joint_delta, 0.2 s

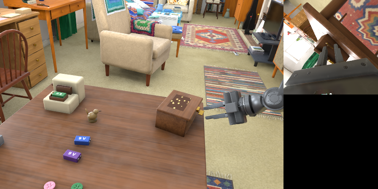R joints -39 -53 -134 131 -24 -31 83, 67 -561 45, 42 -74 -52, 19 63 -75, 24. Camera 677 -123 511, -50 -71 -50, -84 55 5

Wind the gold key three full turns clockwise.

R493506494501500497218500
